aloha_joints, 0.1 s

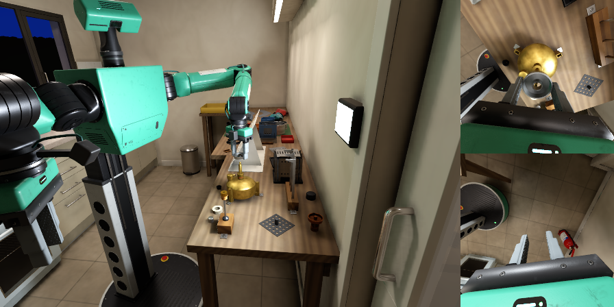R joints 129 93 -117 112 92 -102 -18, 424 -552 325, 0 -1 -100, 61 -79 0, 34. L joints 97 46 -108 123 -94 76 -36, 465 177 197, 0 1 -100, 92 -40 -1, 55. Torso joints 771. Base. Camera 789 -705 566, -36 86 -36, 93 37 -5
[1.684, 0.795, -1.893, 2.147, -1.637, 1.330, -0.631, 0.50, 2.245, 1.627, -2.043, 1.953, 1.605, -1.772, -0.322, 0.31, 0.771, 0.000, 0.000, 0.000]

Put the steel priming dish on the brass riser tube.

[1.659, 0.787, -1.904, 2.139, -1.666, 1.314, -0.624, 0.45, 2.245, 1.627, -2.043, 1.953, 1.606, -1.772, -0.322, 0.31, 0.771, 0.000, 0.000, 0.000]
